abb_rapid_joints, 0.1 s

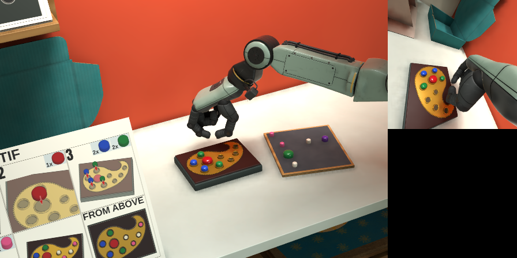R joints -51 34 63 12 -61 -19, 487 588 64, 1 1 -100, 38 93 1, 2, tips 22 40 129, 24 70 131, 8 53 79, -13 50 71. Torso joints 693. Camera -843 790 899, 85 -10 -51, -16 -99 -7
MoveAbsJ [-50.9,33.5,63.2,11.5,-61.0,-19.4], vmax, fine, tool0;
g_MoveTo 2.0;
Set_thumb [21.5,40.4,128.9];
Set_index [24.2,69.7,131.0];
Set_middle [8.3,53.4,79.3];
Set_ring [-13.3,49.9,71.2];
Set_torso [693.0];

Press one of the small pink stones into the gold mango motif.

MoveAbsJ [-47.2,29.5,71.2,12.1,-65.8,-20.1], vmax, fine, tool0;
g_MoveTo 5.1;
Set_thumb [21.8,38.6,129.1];
Set_index [24.0,73.4,131.2];
Set_middle [8.3,52.4,87.3];
Set_ring [-13.3,49.1,77.4];
